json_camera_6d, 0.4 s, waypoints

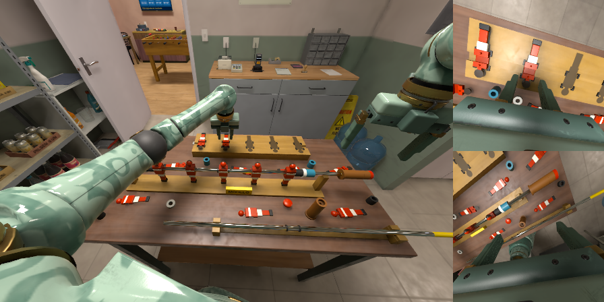R 353 -6 361, 0 72 69, 94 23 -24, 110. L -5 -66 685, 1 57 82, 100 0 -1, 42. Base. Head 20 44. Camera 529, 0 -72 -69
{"right": {"position": [0.353, -0.006, 0.361], "rotation": [0.335, -0.652, 0.680, 0.942, 0.232, -0.242], "gripper": 0.110}, "left": {"position": [-0.005, -0.066, 0.685], "rotation": [0.009, -0.824, 0.567, 1.000, 0.003, -0.011], "gripper": 0.042}, "base": [0.000, 0.000, 0.000], "head": [0.342, 0.764]}

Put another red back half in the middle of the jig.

{"right": {"position": [0.353, -0.006, 0.361], "rotation": [0.335, -0.653, 0.679, 0.942, 0.232, -0.242], "gripper": 0.110}, "left": {"position": [-0.005, -0.095, 0.657], "rotation": [0.007, -0.822, 0.570, 1.000, -0.001, -0.013], "gripper": 0.043}, "base": [0.001, 0.000, 0.000], "head": [0.342, 0.764]}
